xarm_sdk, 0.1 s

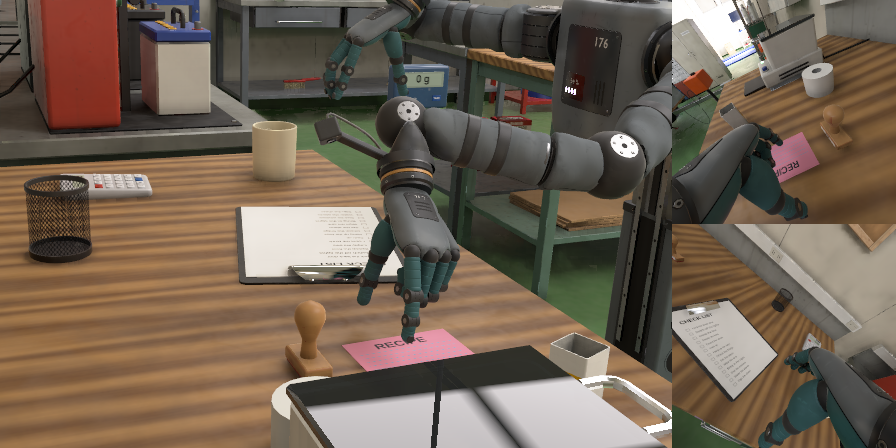R 407 -169 190, 0 0 -100, 100 0 0, 96, tips 15 -12 123, 21 106 124, 4 106 125, -13 107 122, -28 104 102. L 596 309 36, 26 3 -96, 4 -100 -2, 61, tips 15 5 124, 15 -98 125, 6 -44 74, -10 -40 66, -22 -39 60. Camera 993 1083 423, -37 -87 -32, -92 38 4
right.set_servo_cartesian([406.6, -168.9, 190.0, -179.9, 0.0, 90.1])
right.set_gripper_position(850)
right.move_thumb(14.9, -12.0, 123.1)
right.move_index(21.1, 105.6, 124.2)
right.move_middle(3.9, 106.3, 125.3)
right.move_ring(-12.6, 106.7, 121.6)
right.move_little(-28.1, 104.4, 102.2)
left.set_servo_cartesian([596.3, 309.5, 36.3, -179.0, -15.3, 2.2])
left.set_gripper_position(538)
left.move_thumb(15.3, 5.1, 124.1)
left.move_index(15.4, -97.7, 125.1)
left.move_middle(6.0, -43.6, 74.2)
left.move_ring(-10.1, -40.2, 66.2)
left.move_little(-21.6, -38.9, 59.5)

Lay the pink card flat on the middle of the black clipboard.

right.set_servo_cartesian([406.5, -168.6, 189.9, -179.9, 0.0, 90.0])
left.set_servo_cartesian([585.3, 340.9, 32.3, -179.0, -15.1, 1.5])
left.set_gripper_position(537)
left.move_thumb(15.2, 5.0, 124.7)
left.move_middle(5.9, -43.3, 74.7)
left.move_ring(-10.1, -40.4, 65.9)
left.move_little(-20.9, -39.0, 60.0)
